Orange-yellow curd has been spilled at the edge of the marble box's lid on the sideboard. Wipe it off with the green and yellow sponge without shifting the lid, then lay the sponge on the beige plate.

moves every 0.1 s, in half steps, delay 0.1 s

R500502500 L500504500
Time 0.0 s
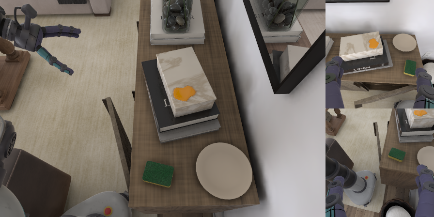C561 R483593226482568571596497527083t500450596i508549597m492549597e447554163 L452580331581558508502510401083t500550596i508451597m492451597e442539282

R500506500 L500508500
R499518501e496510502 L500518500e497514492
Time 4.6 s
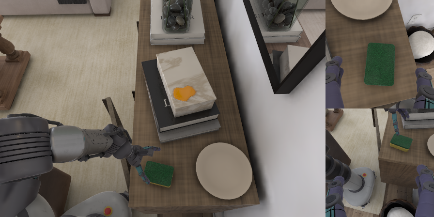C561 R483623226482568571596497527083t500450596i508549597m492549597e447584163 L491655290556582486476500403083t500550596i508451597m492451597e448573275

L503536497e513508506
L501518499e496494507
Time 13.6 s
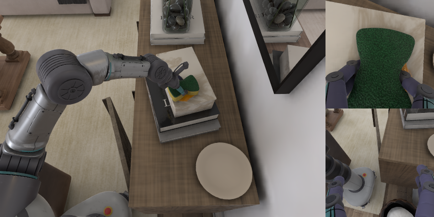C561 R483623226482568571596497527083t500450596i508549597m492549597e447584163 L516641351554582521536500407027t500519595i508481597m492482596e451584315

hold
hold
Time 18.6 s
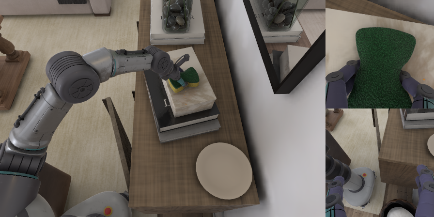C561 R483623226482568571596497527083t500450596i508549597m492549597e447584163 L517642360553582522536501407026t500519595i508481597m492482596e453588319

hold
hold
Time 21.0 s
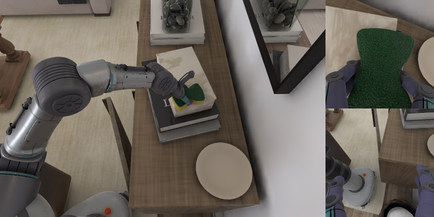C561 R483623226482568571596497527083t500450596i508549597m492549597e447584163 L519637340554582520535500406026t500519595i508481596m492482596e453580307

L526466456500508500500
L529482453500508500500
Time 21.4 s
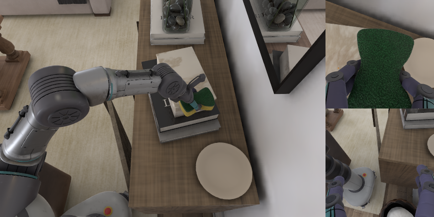C561 R483623226482568571596497527083t500450596i508549597m492549597e447584163 L525631329554582517530501405026t500519595i508481596m492482596e455579299

L512500481499502499500
L504502493
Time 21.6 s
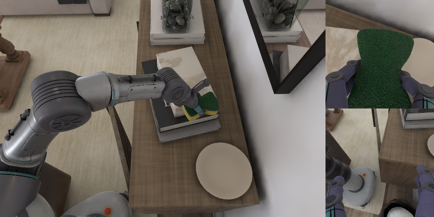C561 R483623226482568571596497527083t500450596i508549597m492549597e447584163 L527630327555582517529500404026t500519595i508481596m492482596e455579298

hold
hold
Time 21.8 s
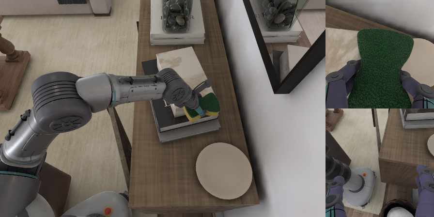C561 R483623226482568571596497527083t500450596i508549597m492549597e447584163 L527630327555582516529500404026t500519595i508481596m492482596e455579298

hold
hold
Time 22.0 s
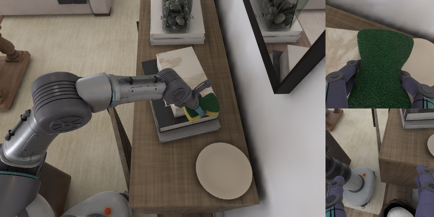C561 R483623226482568571596497527083t500450596i508549597m492549597e447584163 L527630327555582516529500404026t500519595i508481596m492482596e456579298

L499502501
L497502503
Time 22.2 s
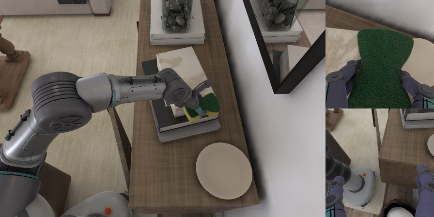C561 R483623226482568571596497527083t500450596i508549597m492549597e447584163 L527630327555582516529500404026t500519595i508481596m492482596e455579298

hold
hold
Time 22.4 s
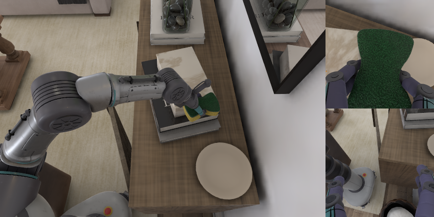C561 R483623226482568571596497527083t500450596i508549597m492549597e447584163 L527630327555582516529500404026t500519595i508481596m492482596e455579298

hold
L513504480500502500500
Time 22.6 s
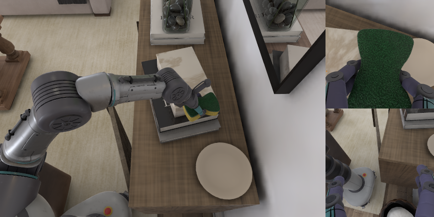C561 R483623226482568571596497527083t500450596i508549597m492549597e447584163 L527630327555582516529500404026t500519595i508481596m492482596e455579298

L526506456500506500500
L536516439500510500500
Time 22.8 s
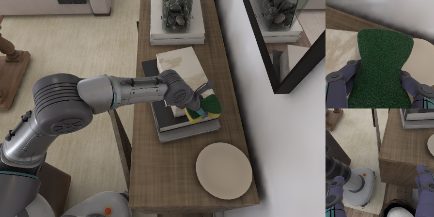C561 R483623226482568571596497527083t500450596i508549597m492549597e447584163 L530631322555582515527500404026t500519595i508481596m492482596e457580296

L542526430500512500500
L546542425500516500500
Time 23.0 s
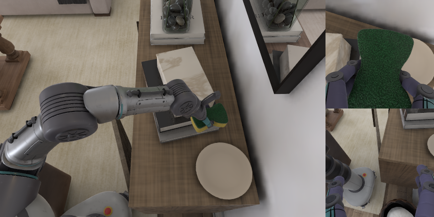C561 R483623226482568571596497527083t500450596i508549597m492549597e447584163 L533632317556582513524500403026t500519595i508481596m492482596e459581294

L544556427500518500500
L539572436500518500500
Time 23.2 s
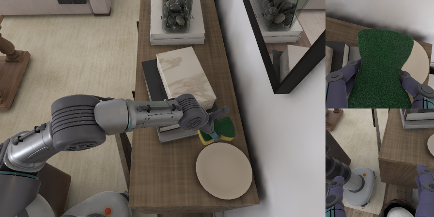C561 R483623226482568571596497527083t500450596i508549597m492549597e447584163 L538637309556582510518500402026t500519595i508481596m492482596e462585291

L534582444500518500500
L530588452500516500500
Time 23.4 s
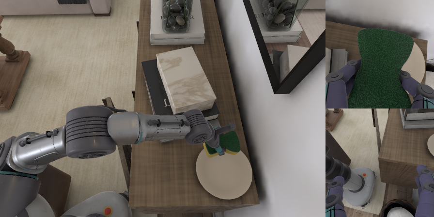C561 R483623226482568571596497527083t500450596i508549597m492549597e447584163 L542645302557582506511500401026t500519595i508481596m492482596e466591289

L528588458500512500500
L522584466
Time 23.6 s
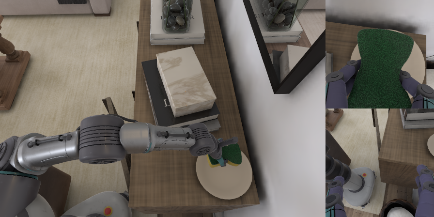C561 R483623226482568571596497527083t500450596i508549597m492549597e447584163 L545655296557582503505500400026t500519595i508481596m492482596e470597288

L514578475
L508566485
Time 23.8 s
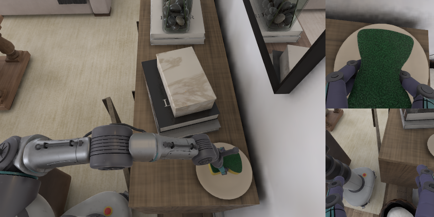C561 R483623226482568571596497527083t500450596i508549597m492549597e447584163 L548666292557582502504500400026t500519595i508481596m492482596e474608286

L504554493
L503540497
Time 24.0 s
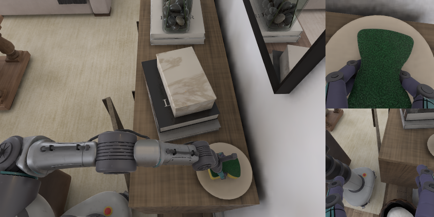C561 R483623226482568571596497527083t500450596i508549597m492549597e447584163 L548672292557582502504500400026t500519595i508481596m492482596e475613285

L501528499
L501516501
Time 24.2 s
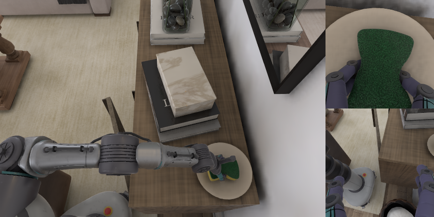C561 R483623226482568571596497527083t500450596i508549597m492549597e447584163 L548674291557582502504500400026t500519595i508481596m492482596e475615285

hold
hold
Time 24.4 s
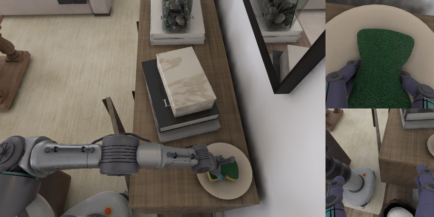C561 R483623226482568571596497527083t500450596i508549597m492549597e447584163 L548675291557582502504500400026t500519595i508481596m492482596e475616285

L500502500
hold
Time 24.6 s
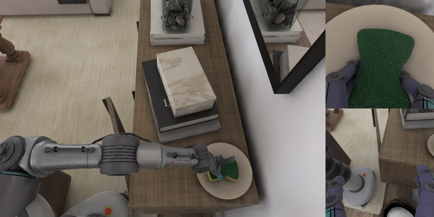C561 R483623226482568571596497527083t500450596i508549597m492549597e447584163 L548675291557582502504500400026t500519595i508481596m492482596e475616286

Lt500488497m500510498
Lt500497501i500502501m500501501
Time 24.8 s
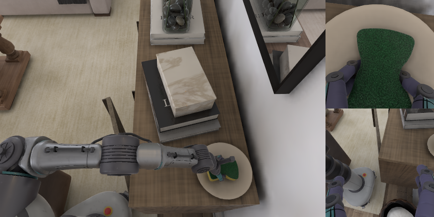C561 R483623226482568571596497527083t500450596i508549597m492549597e447584163 L548675291557582502504500400026t500519595i508481596m492482596e475616285

Lt500516504i500484503m500484503
Lt500525502i500473501m500471501
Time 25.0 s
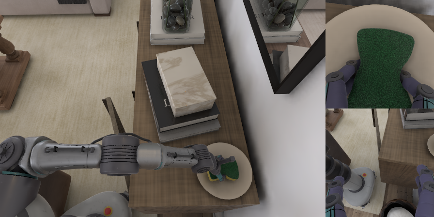C561 R483623226482568571596497527083t500450596i508549597m492549597e447584163 L548675291557582502504500400033t500522596i508478598m492479598e475616285

Lt500525498i500476498m500474498
Lt500520495i500481496m500479495
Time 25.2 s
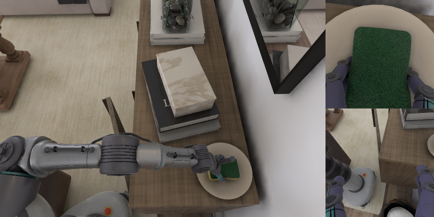C561 R483623226482568571596497527083t500450596i508549597m492549597e447584163 L548675291557582502504500400067t500539599i508461600m492460600e475616285

Lt500509497i500492497m500493497
Lt500502499i500498499m500499499
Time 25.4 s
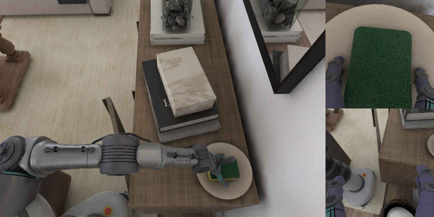C561 R483623226482568571596497527083t500450596i508549597m492549597e447584163 L548675291557582502504500400083t500551596i508451597m492449596e475616285

L500500500t500499501m500503501
L497486500
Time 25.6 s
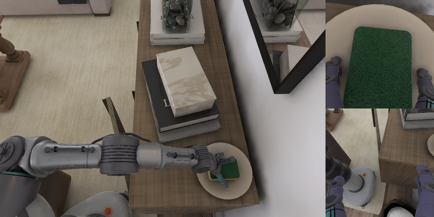C561 R483623226482568571596497527083t500450596i508549597m492549597e447584163 L548675291557582502504500400083t500551595i508450596m492450596e475616285

L496470499
L490456499t500499500
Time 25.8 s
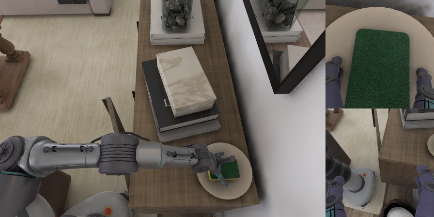C561 R483623226482568571596497527083t500450596i508549597m492549597e447584163 L548672291557582502504500400083t500551596i508451597m492451597e474612285

L486444501
L479436500
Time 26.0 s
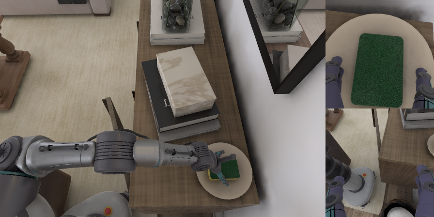C561 R483623226482568571596497527083t500450596i508549597m492549597e447584163 L546667291557582502504500400083t500550596i508451597m492451597e474610285

L474436498
L473440500
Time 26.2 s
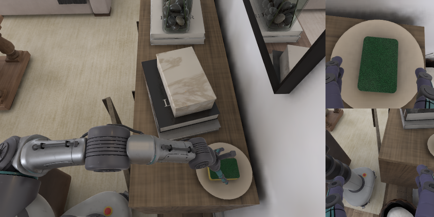C561 R483623226482568571596497527083t500450596i508549597m492549597e447584163 L543658291557582502504500400083t500550596i508451597m492451597e470599284

L474448498
L477458498
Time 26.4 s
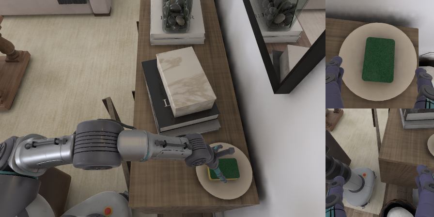C561 R483623226482568571596497527083t500450596i508549597m492549597e447584163 L540652291557582502504500400083t500550596i508451597m492451597e467593284

L483468498
L492482500
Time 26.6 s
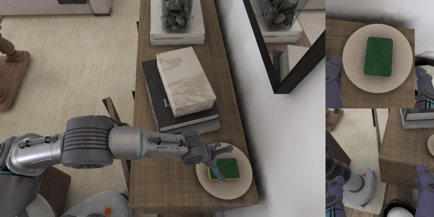C561 R483623226482568571596497527083t500450596i508549597m492549597e447584163 L539649291557582502504500400083t500550596i508451597m492451597e466591284

hold
L499502501
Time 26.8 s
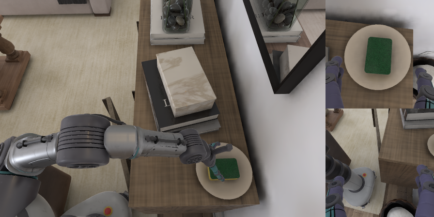C561 R483623226482568571596497527083t500450596i508549597m492549597e447584163 L538647291557582502504500400083t500550596i508451597m492451597e465589284

hold
hold
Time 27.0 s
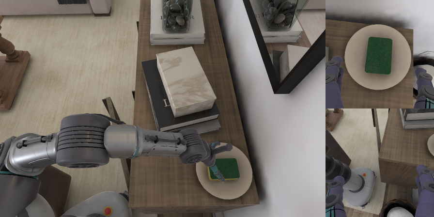C561 R483623226482568571596497527083t500450596i508549597m492549597e447584163 L538647291557582502504500400083t500550596i508451597m492451597e465589284

hold
hold
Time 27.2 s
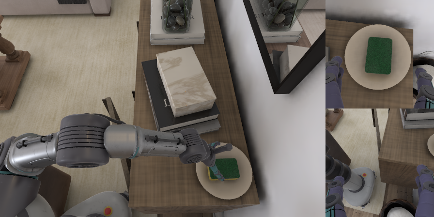C561 R483623226482568571596497527083t500450596i508549597m492549597e447584163 L538647291557582502504500400083t500550596i508451597m492451597e465589284

hold
hold
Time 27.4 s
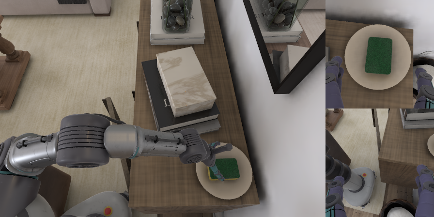C561 R483623226482568571596497527083t500450596i508549597m492549597e447584163 L538647291557582502504500400083t500550596i508451597m492451597e465589284

hold
hold
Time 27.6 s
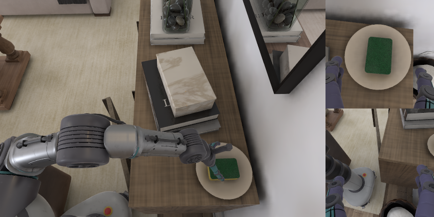C561 R483623226482568571596497527083t500450596i508549597m492549597e447584163 L538647291557582502504500400083t500550596i508451597m492451597e465589284

hold
hold
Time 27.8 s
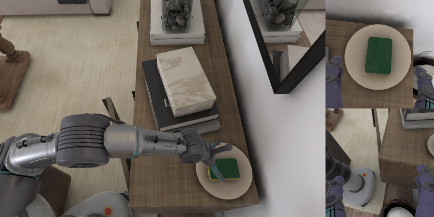C561 R483623226482568571596497527083t500450596i508549597m492549597e447584163 L538647291557582502504500400083t500550596i508451597m492451597e465589284

hold
hold
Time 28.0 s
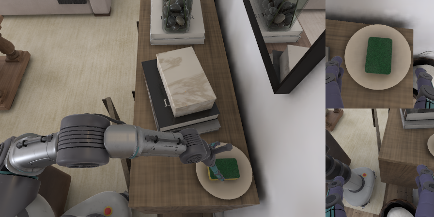C561 R483623226482568571596497527083t500450596i508549597m492549597e447584163 L538647291557582502504500400083t500550596i508451597m492451597e465589284

hold
hold
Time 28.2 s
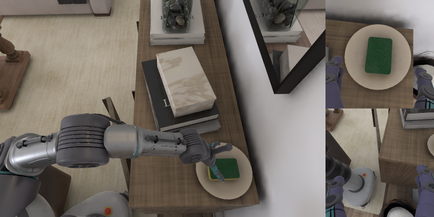C561 R483623226482568571596497527083t500450596i508549597m492549597e447584163 L538647291557582502504500400083t500550596i508451597m492451597e465589284

done
